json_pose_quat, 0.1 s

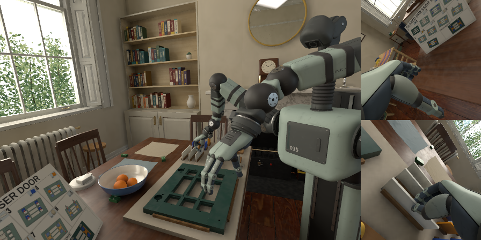R 217 -593 70, -1 0 -100, 65 -76 0, 0, tips 13 34 104, 20 45 105, 5 45 105, -8 34 51. L 554 71 303, 0 0 -100, -100 0 0, 81, tips 13 10 103, 18 -89 104, 3 -89 105, -11 -90 102. Base. Camera 802 386 539, -42 -88 -23, -90 44 -6
{"right": {"position": [0.217, -0.593, 0.070], "rotation": [0.000, 0.938, 0.345, -0.004], "gripper": 0.000, "thumb": [0.013, 0.034, 0.104], "index": [0.020, 0.045, 0.105], "middle": [0.005, 0.045, 0.105], "ring": [-0.008, 0.034, 0.051]}, "left": {"position": [0.554, 0.071, 0.303], "rotation": [0.001, 0.707, -0.707, -0.001], "gripper": 0.081, "thumb": [0.013, 0.010, 0.103], "index": [0.018, -0.089, 0.104], "middle": [0.003, -0.089, 0.105], "ring": [-0.011, -0.090, 0.102]}, "base": [0.000, 0.000, 0.000]}

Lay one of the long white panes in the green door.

{"right": {"position": [0.216, -0.592, 0.071], "rotation": [-0.001, 0.939, 0.345, -0.004], "thumb": [0.020, 0.074, 0.074], "index": [0.014, 0.022, 0.092], "middle": [0.003, 0.023, 0.090], "ring": [-0.008, 0.034, 0.050]}}
